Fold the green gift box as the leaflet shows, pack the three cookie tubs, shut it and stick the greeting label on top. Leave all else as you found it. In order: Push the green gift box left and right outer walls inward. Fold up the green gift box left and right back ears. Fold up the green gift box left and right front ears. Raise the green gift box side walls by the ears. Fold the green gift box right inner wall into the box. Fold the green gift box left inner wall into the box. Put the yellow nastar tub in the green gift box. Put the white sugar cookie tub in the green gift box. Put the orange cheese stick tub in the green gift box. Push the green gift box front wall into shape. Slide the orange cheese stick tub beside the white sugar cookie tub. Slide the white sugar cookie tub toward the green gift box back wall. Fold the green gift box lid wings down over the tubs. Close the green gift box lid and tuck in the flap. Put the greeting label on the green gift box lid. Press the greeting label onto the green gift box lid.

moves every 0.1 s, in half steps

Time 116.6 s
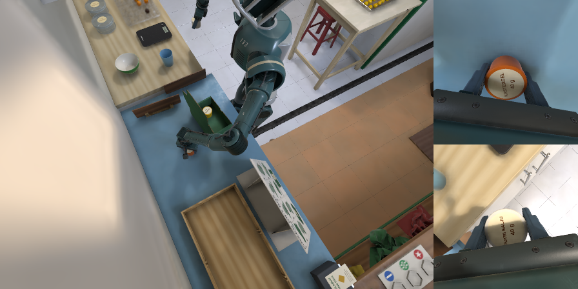C568 R462735554458590504510500599057e551683588 L461780353500600500403500523058e517684327

L500500500500500500494
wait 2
L500484500
L500452498
L507430485500506500500
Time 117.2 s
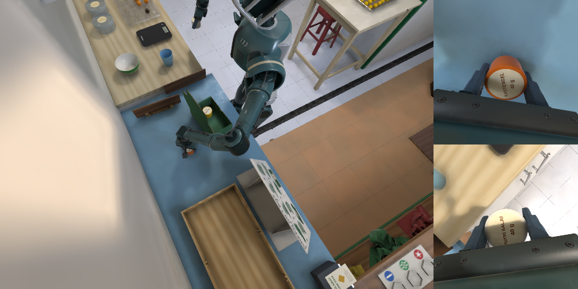C568 R462735554458590504510500599057e551683588 L461774353499600500403499523058e519682326

L520428464500518500500
L534440440500530498500
L542450423500540498500
L547456415500544498500
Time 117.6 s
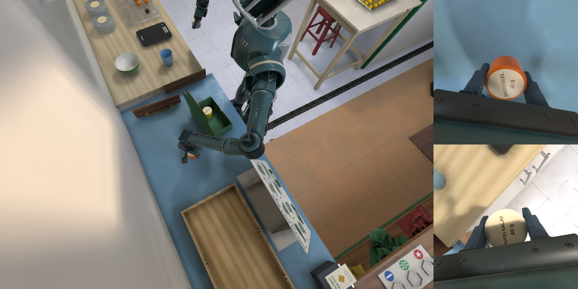C568 R462735554458590504510500599057e551683588 L468762340500600500411500545058e533679321

L549458412500544500500
L559460426500546500500
L573460446498546498500
L587462471498546498500e605520505
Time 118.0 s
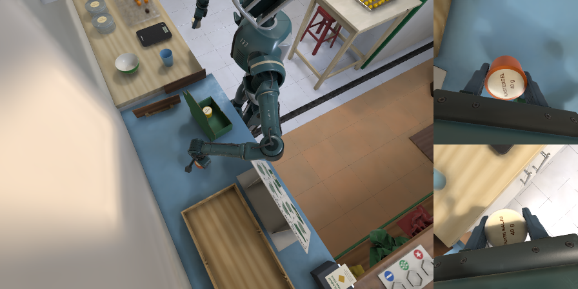C568 R462735554458590504510500599057e551683588 L481754326499600500430500571058e552680319

L596464496500542498500e610530513
L579476510500532498500
L541488508
hold
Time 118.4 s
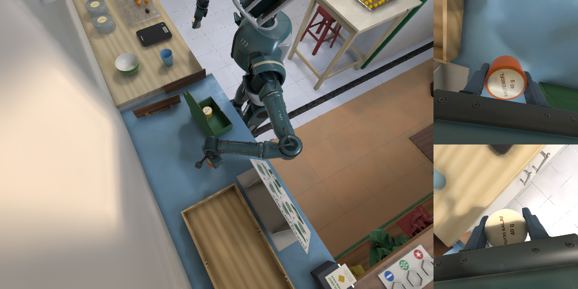C568 R462735554457590504510500599057e551683588 L495749327500600500444500583058e569685321

hold
hold
hold
hold
L500502500
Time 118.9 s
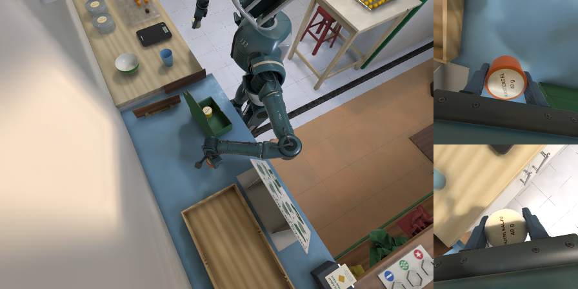C568 R462735554458590504510500599057e551683588 L494750327500600500444500583058e569685321

hold
hold
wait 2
L496500502 B499500502
L490500503500502500500 B499500503
